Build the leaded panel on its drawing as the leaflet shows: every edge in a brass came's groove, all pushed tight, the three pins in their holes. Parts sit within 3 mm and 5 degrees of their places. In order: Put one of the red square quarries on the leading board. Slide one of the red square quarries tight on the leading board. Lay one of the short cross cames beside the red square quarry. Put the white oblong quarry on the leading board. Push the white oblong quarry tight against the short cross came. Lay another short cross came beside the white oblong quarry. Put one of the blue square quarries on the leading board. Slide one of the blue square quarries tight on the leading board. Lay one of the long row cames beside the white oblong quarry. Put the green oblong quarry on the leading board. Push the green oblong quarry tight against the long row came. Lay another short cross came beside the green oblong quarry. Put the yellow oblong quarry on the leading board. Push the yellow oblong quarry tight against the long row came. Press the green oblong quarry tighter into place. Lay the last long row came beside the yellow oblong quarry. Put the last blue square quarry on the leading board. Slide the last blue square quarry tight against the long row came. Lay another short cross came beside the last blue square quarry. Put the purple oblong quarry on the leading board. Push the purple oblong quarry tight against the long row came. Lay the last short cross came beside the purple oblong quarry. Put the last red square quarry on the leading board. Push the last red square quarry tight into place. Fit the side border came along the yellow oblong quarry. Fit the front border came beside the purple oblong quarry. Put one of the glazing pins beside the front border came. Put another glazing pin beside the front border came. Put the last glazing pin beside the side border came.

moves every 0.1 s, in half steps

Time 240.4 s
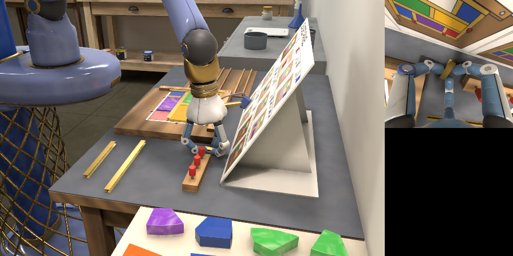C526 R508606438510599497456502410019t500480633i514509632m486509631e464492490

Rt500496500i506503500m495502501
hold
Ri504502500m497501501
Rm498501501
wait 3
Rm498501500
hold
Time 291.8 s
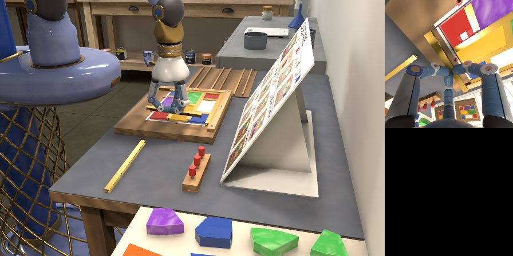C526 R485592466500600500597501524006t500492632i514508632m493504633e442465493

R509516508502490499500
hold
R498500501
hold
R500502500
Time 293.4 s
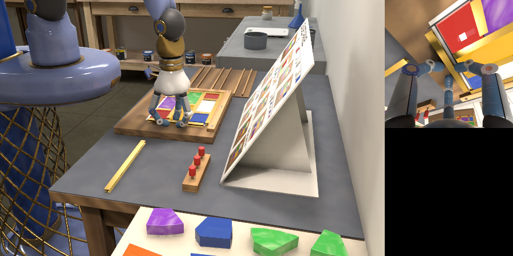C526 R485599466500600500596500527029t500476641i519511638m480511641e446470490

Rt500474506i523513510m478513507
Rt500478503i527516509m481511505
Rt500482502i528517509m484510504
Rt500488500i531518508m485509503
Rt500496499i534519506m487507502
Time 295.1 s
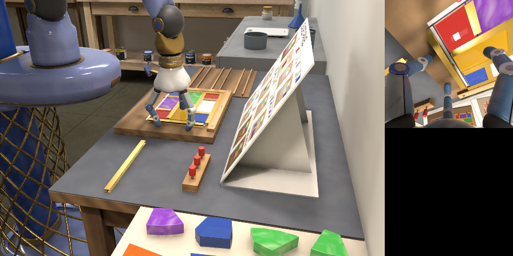C526 R486597467502600504596497527101t500456647i570541642m454522647e444468489

R500496506508502501500t500503499i492495504m505501500
R501492507508502501500t500512498i476486507m517494498
R502490506507500499500t500520495i468481503m525487494
R501490502507500499500t500520494i465480499m527485491
R500490503509500498500t500489502i505503498m492505501
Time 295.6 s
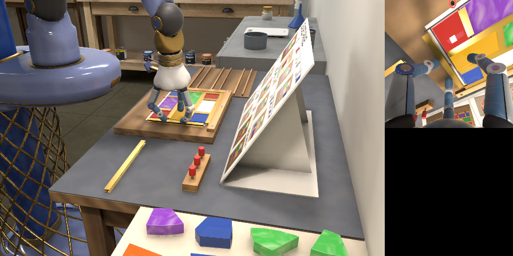C526 R486595468503599511596494526045t500475642i537521648m479512642e441468486

R501492504506500498500i513507499
Ri510506499
R500502500i497498499
R500512497i491495500
R501514504t500508498i490494499m510494498
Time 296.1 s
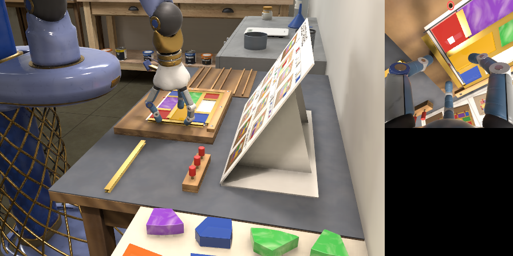C526 R486595469504599513596493526074t500457647i543525647m462522646e441468484

R504506515t500499500i499499500m500500501
R504500520t500499500i498499500m500500501
R504500520t500495501i500500501m495503501
R503500516
R503500513
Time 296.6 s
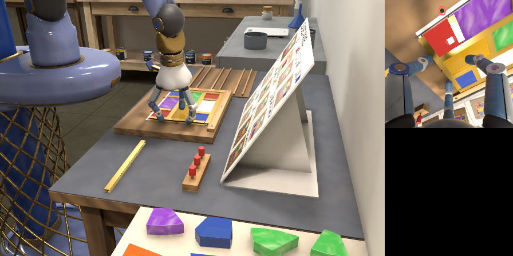C526 R487596473504599513596493526071t500456646i538522647m463521647e442468486

R502500509
hold
R499502498
R498502491m501502500
R498502488t500501500i500500499
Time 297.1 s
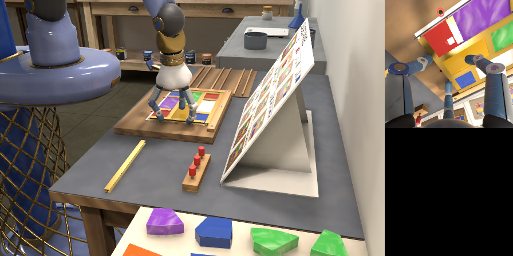C526 R487596473504599513596493526072t500456647i538522647m462522646e442468486

hold
Rm500499500
hold
hold
R497478497494500502500t500505494i495497493m505497493
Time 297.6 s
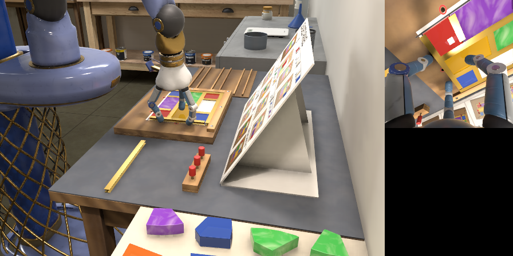C526 R487596472504599513596493526070t500457646i538522646m462522646e442468486

R493458485490496503500t500509490i490494487m510495487
R476466453488484502500t500511488i490494488m510495488
R460484416491474502500t500511492i491495493m509495493
R452496397494468502500i492496497m508495497
R448500392494464500500t500504498i497498499m502498499
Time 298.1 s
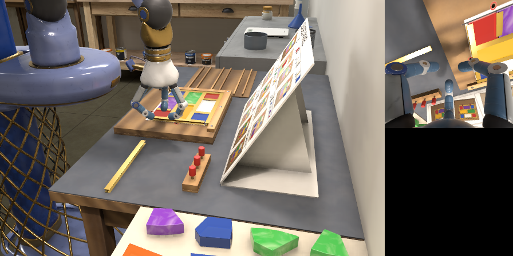C526 R477590453501600505589497546038t500472634i523513633m477514633e436465484

R447500391494462500500t500503499i496498500m504497500
R447502391494464500500t500499501i499499499m502499499
R450508398494466500500t500497501i495497499m505497498
R455514410494470500500t500503500i499499500m501499500
R472528445497482500500t500504498i498499499m502499499
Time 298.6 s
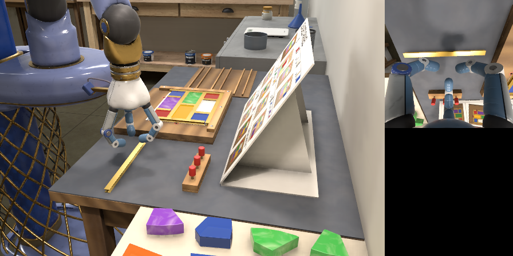C526 R464592426500600501570499571031t500473633i519511632m480511632e427470469

R490538482497494500500
R500526500t500501499i500501500m501500500
R501508502t500501500i501501501m499501501
R500502500500500500500
hold
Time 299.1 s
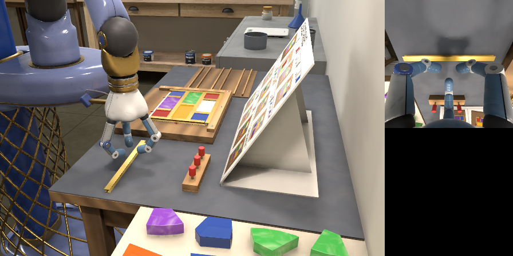C526 R463597425500600500569500572030t500476632i520512632m480512632e428474466

R498502501
R490510503
R483520504
R483528504
R483530504
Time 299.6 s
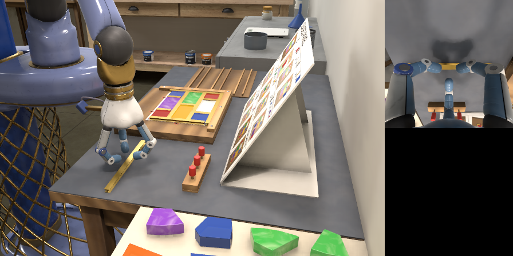C526 R460602426500600500569500572030t500476632i520512632m480512632e427475464

R488526502
R496518501
R500508500
R500502500
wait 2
Rt500505500i496497500m504497500
